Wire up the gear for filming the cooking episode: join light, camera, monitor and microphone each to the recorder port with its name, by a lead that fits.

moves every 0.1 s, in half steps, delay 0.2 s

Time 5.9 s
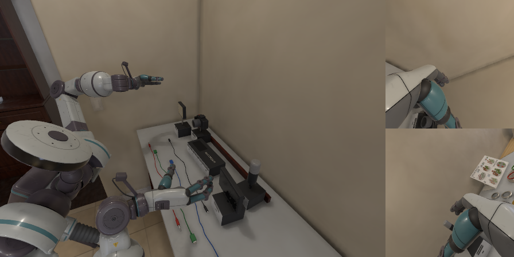C531 R499605354544512589589503455119t521486652i530630654m506630655e453694254 L451569518595508530531469410119t521513652i530370654m506370654e304583508

hold
Li499500500m500502500
Li497500500m500524498
Li494500500m500554482
Li493500499m502566454
Lm503547449
Lm502520464
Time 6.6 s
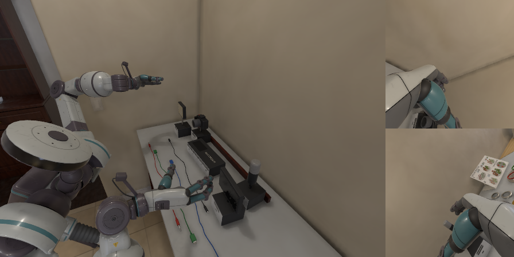C531 R499605354544512589589503455119t521486652i530630654m506630655e453694254 L451569518595508530531469410094t521514652i524372654m506426634e304583508

hold
Lm500502492
Lm500500494
Ri499500500m500498500
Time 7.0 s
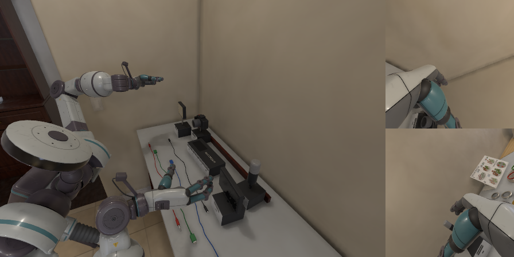C531 R499605354544512589589503455119t521486652i530630654m506630655e453694254 L451569518595508530531469410083t521514652i522374654m508446597e304583508

Ri497500500m500476498
Ri494500500m501446482
Ri493500499m502434454
Rm502453449
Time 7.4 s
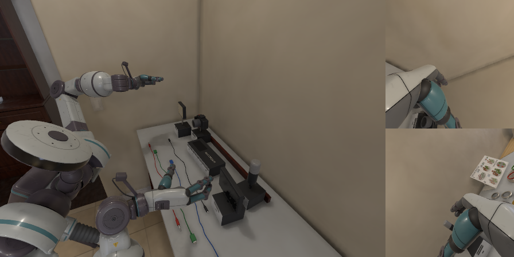C531 R499605354544512589589503455109t521486652i527630653m506601650e453694254 L451569518595508530531469410083t521514652i522374654m508446593e304583508

Rm502480464
hold
Rm500498492
Rm500500494
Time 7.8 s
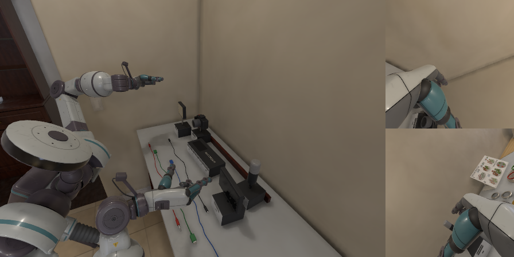C531 R499605354544512589589503455084t521486652i522626654m508554599e453694254 L451569518595508530531469410083t521514652i522374654m508446593e304583508

R500498500 L500498500
R500490500e502500514 L497490500e503496506
R497480500e503498524 L497480500e502490511
R497470500e502488526 L499472501e504480513
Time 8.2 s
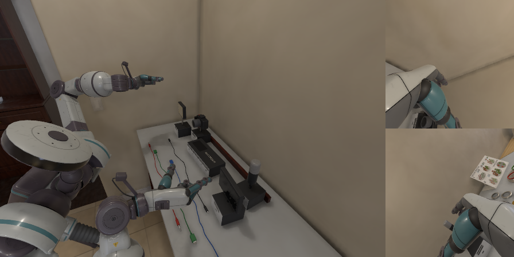C531 R499605354544512589589503455084t521486652i522625654m508554593e453693255 L451568518595508530531469410083t521514652i522374654m508446593e304583509

R499466501e500480524 L499466501e504472510
R500458500e502472523 L499456499e504466510
R500450500e505464523 L499450499e505462509
R500444500e508460523 L500446500e505460509
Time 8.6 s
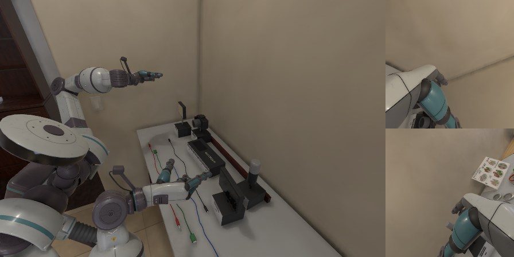C531 R499597354544512589589503455084t521486652i522625654m508554593e454689260 L450560518595508530531469410083t521514652i522374654m508446593e305577511

R499452501e501462518 L500452500e504460507
R499456501e498464515 L500456500500500497500e502462509
R500456500e495466513 L500456500e501462507
R500452500500500497500e498462513 L500452500e503458506
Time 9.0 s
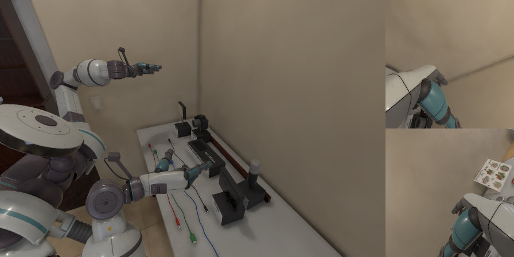C531 R498586354544512589590503455084t521486652i522625654m508554593e455681264 L450550518595507530530468410083t521514652i522374654m508446593e305569513

R500454500e498462513 L500456500e503460506
R500458500e497464511 L500460500e501464507
R500458500e498462510 L499458501e501462507
R500456500e498462510 L497456500e500462506
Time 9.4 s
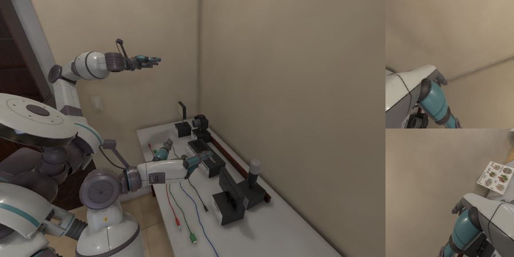C531 R498577354544512589590502456084t521486652i522625654m508554593e454673267 L450540518595507530530468410083t521514652i522374654m508446593e306560514

R499456499e497462511 L499458499e503462506
R499460499e495464510 L499460499e501462507
R500460500e494464508 L500460500e500460506
R499456501e495460510 L500456500e500458506
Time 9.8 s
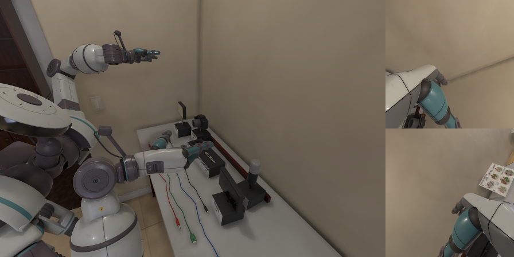C531 R498567354544512589590502456084t521486652i522625654m508554593e454665269 L449531518595507530530468410083t521514652i522374654m508446593e306552515

R499456501e494460511 L499456501e501458507
R499454501e493458510 L497454500e501458507
R499456501e490460507 L497456500e500458508
R499456499e488460508 L497456500e500456508
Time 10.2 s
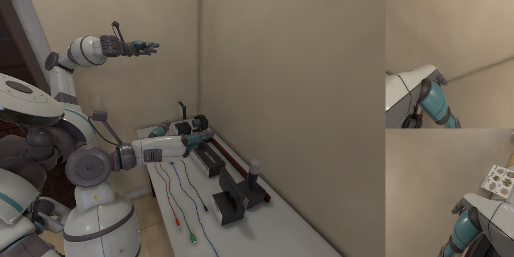C531 R498558354544512589590502456084t521486652i522625654m508554593e452657271 L449522518595507530530468410083t521514652i522374654m508446593e307543516

R499456499e487462509 L499456499e500456508
R497456500e484460509 L499456499e500454508
R499454501e483460511 L499456501500500497500e500454508
R500454500e480460511 L499456501e500452511
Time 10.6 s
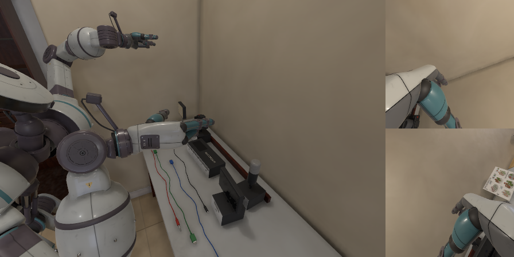C531 R497549354544512589590502456084t521486652i522625654m508554593e450648273 L449513518595506530530468410083t521514652i522374654m508446593e307533518

R500456500e476462509 L499456501500500500500e501450510
R499460499e473464509 L500460500e501450510
R500462500e471466513 L501460499e502450511
R503466500e467470514 L504464499e505452512
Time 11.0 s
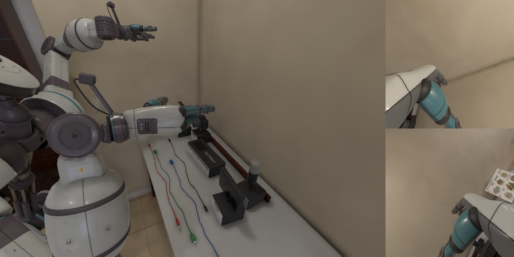C531 R497539354544512589590502456084t521486652i522625654m508554593e445640275 L448503518595506530530468410083t521514652i522374654m508446593e307523520

R504474502e460476513 L506472500e505452512
R506488500e463486513 L508486500500500503500e507462510
R507498499500502503500e477498516 L508494500e508478509
R507508499e492506515 L510504499500502503500
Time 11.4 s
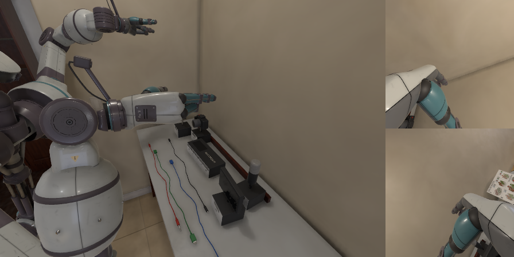C531 R498533354544512589590501456084t521486652i522625654m508554593e438635278 L449497518595506530531468410083t521514652i522374654m508446593e308513522

R504502502e501504510 L506500500
Re504500504 L500498500500500500500
R497492500
hold
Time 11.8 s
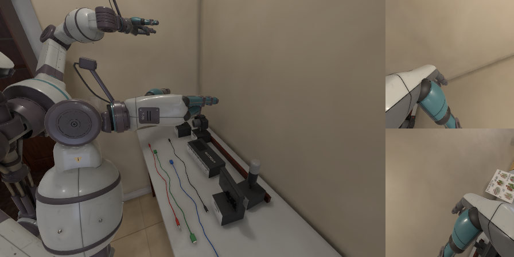C531 R500535354544512589589503455084t521486652i522625654m508554593e436636280 L451498518595508530531469410083t521514652i522374654m508446593e310512523

hold
L500498500
L504504499497502500500
L507510496494504503500e497504503
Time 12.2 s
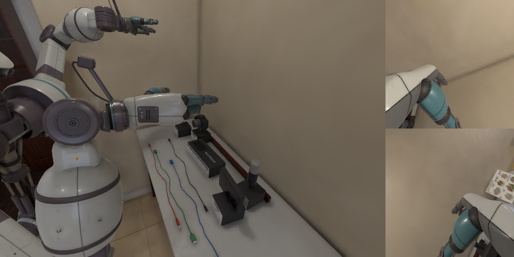C531 R499535354544512589589503455084t521486652i522625654m508554593e436636280 L451498518595508530531469410083t521514652i522374654m508446593e310512523

L509516495491508502500e496506501
L512522492490510504500e497508503
L513530491487512504500e498510504
L518536487484514504500e500510506
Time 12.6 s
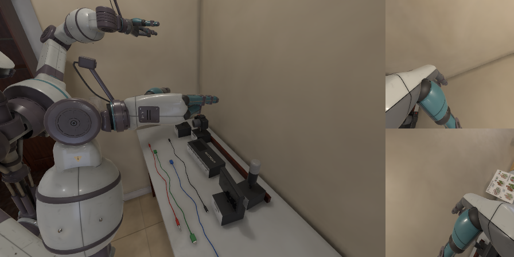C531 R499535354544512589589503455084t521486652i522625654m508554593e436636280 L453502517596511525527464411083t521514652i522374654m508446593e310513523

L520538484481516503500e498512507
L524544478479518506500e501514507
L524548473476520506500e502516509
L525548466473522503500e501518510
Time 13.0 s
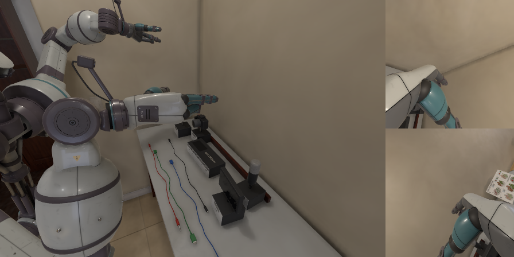C531 R499535354544512589589503455084t521486652i522625654m508554593e436636280 L458511513598516512519453413083t521514652i522375654m508446593e310515525

L524546461470524503500e500518508
L524550456467524503500e501520510
L525546450463526501500e502524511
L523540446459526500500e501524513
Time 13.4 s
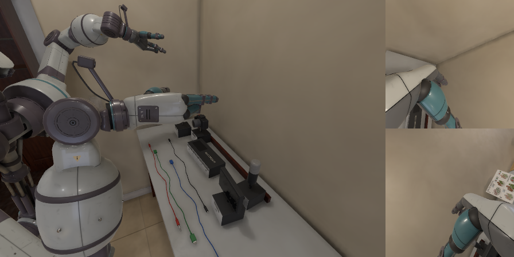C531 R499535354544512589589503455084t521486652i522625654m508554593e436636280 L463521503598519493507436423083t521514652i522375654m508446593e311519527

L522534441456528497500e501526513
L521528437455528495500e504528513
L518520434451526494500e505530514
L518510434447524492500e506532516
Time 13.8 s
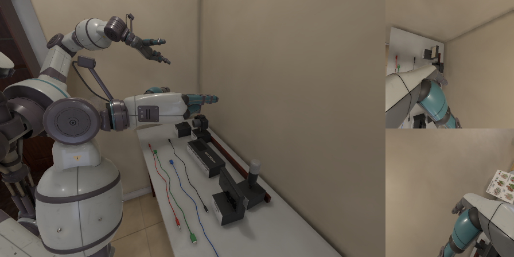C531 R499535354544512589589503455084t521486652i522625654m508554593e436636280 L468529490595511470493416447083t521514652i522375654m508446593e312524529

L518496437442522488500e506534516
L518486443437520485500e508538517
L516476453434518482500e508542517
L516466464433512480500e509544519
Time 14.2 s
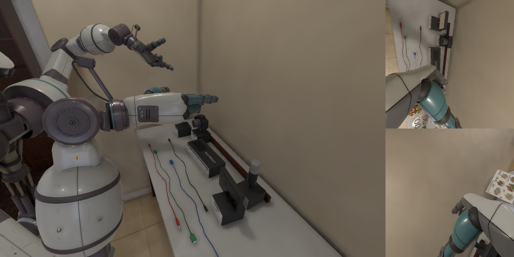C531 R499535354544512589589503455084t521486652i522625654m508554593e436636280 L471528476589488456481403487083t521514652i522375654m508446593e313529532

L515464478431508482500e513546518
L515460489430504480500e513550518
L514462503430500480500e513550518
L512466513430496480500
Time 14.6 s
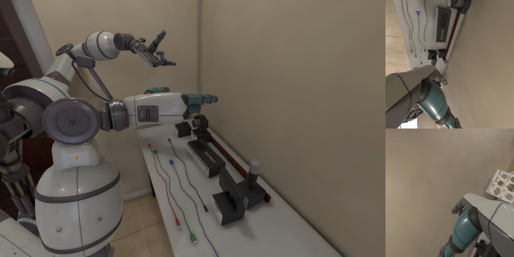C531 R499535354544512589589503455084t521486652i522625654m508554593e436636280 L475519471583456466469412536083t521514652i522375654m508446593e315538535

L511470520430494483500
L510480529428494484500
L508486536430492486500
L511496541428490487500
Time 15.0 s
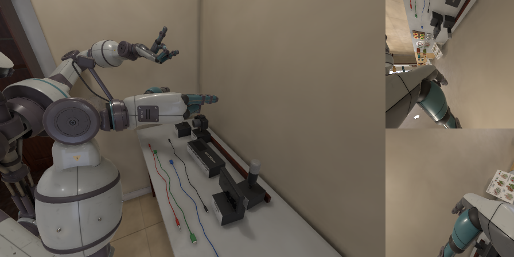C531 R499535354544512589589503455084t521486652i522625654m508554593e436636280 L477512477578437498458445572083t521514652i522375654m508446593e319547538

L509506546430488489500e526542511
L509516549431486490500e532546511
L509528551431486493500e534542510
L508540553432484494500e532534508
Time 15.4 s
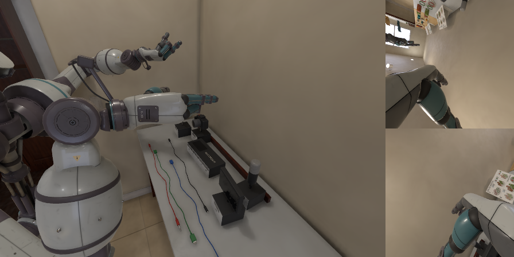C531 R499535354544512589589503455084t521486652i522625654m508554593e437636280 L479513488572441536449489585083t521514652i522375654m508446593e324556541

L505552550435482497500e534528507
L504564545438480500500e538528506
L500570541439478502500e542530505
L497582535440476503500e541524506
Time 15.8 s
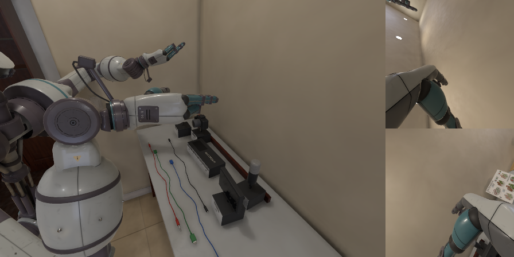C531 R499534354544512589589503455084t521486652i522625654m508554593e437635280 L480524500565465567439528574083t521514652i522375654m508446593e331562542

L492584529445474505500e542518505
L489592524449474506500e544516503
L484592518453472508500e547516503
L478594512456472511500e547514500
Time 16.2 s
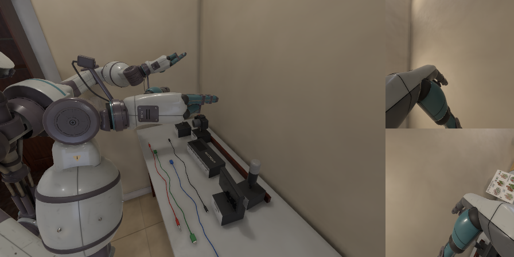C531 R499535354544512589589503455084t521486652i522625654m508554593e437636280 L478543508553498585427550547083t521514652i522375654m508446593e338566543

L471594507461470514500
L466596501462470518500
L463600499466468526500
L465604497473472539500
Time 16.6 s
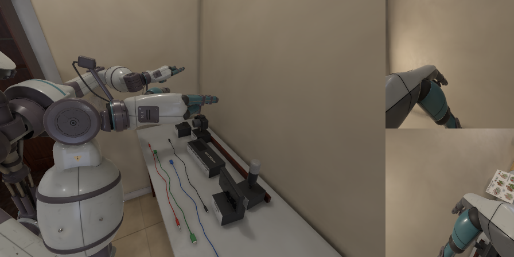C531 R499534354544512589589503455084t521486652i522625654m508554593e437636280 L472564510534527590415551516083t521514652i522375654m508446593e346569543

L475598496480480546500e544502498
L485584495485490549500e537496499
L495568494488500549500e526494498
L500570492488508552500
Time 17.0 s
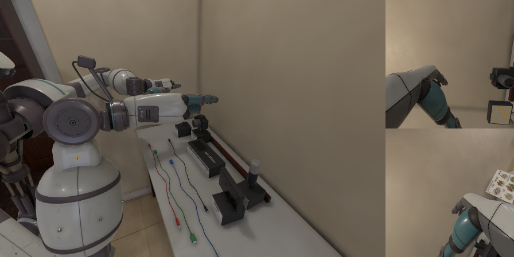C531 R499533354544512589589502455084t521486652i522625654m508554593e436635280 L465584510510546588404526498083t521514652i522375654m508446593e353569542

L506552492488514546500
L509548492487516539500
L507542490487518536500
L506536489487520531500
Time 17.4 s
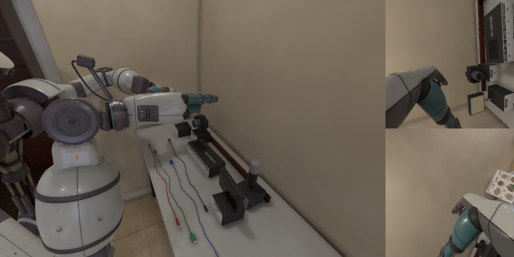C531 R499535354544512589589503455084t521486652i522625654m508554593e436636280 L466597508500554584400492506083t521514652i522375654m508446593e357569542

L508530488488520528500
L508528488486518524500
L508524488488516519500
L506522489489516518500
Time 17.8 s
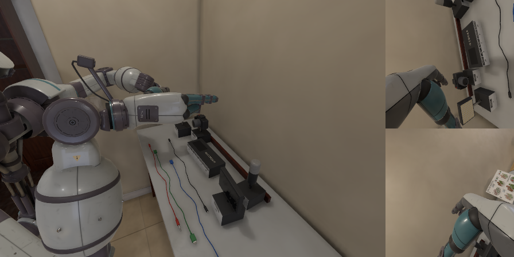C531 R499534354544512589589503455084t521486652i522625654m508554593e436636280 L467605505500560580406472521083t521514652i522375654m508446593e358569542

L505516490489514515500
L505514490490512512500
L505512490493510510500
L503510492494510508500
